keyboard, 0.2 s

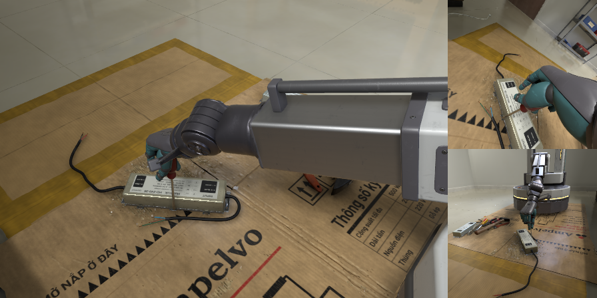R -129 537 501, -13 99 0, -60 -8 80, 0, tips 22 48 123, 21 77 123, 5 44 101, -10 29 93, -17 31 59. Camera 655, 0 68 73, 100 0 0

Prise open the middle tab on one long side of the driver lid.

> a1 ring -1 4 8
